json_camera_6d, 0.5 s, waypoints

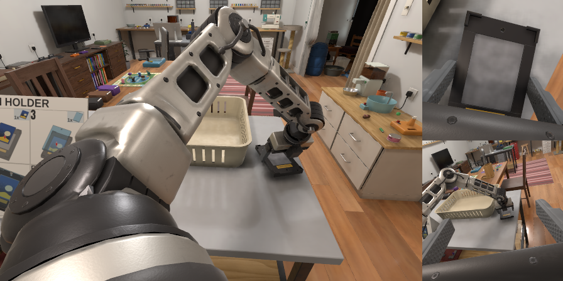R 346 23 -23, -23 -41 89, 97 -8 21, 110. L 218 51 681, -9 51 85, 98 -11 17, 94. Base. Head 63 33. Camera 446, 0 -84 -55
{"right": {"position": [0.346, 0.023, -0.023], "rotation": [0.020, -0.911, -0.413, 0.974, -0.075, 0.215], "gripper": 0.110}, "left": {"position": [0.218, 0.051, 0.681], "rotation": [-0.176, -0.852, 0.494, 0.980, -0.107, 0.165], "gripper": 0.094}, "base": [0.000, 0.000, 0.000], "head": [1.098, 0.581]}

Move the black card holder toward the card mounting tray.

{"right": {"position": [0.346, 0.023, -0.023], "rotation": [0.020, -0.911, -0.413, 0.974, -0.076, 0.214], "gripper": 0.110}, "left": {"position": [0.209, -0.040, 0.615], "rotation": [-0.160, -0.854, 0.495, 0.984, -0.098, 0.149], "gripper": 0.084}, "base": [0.000, 0.000, 0.000], "head": [1.097, 0.580]}
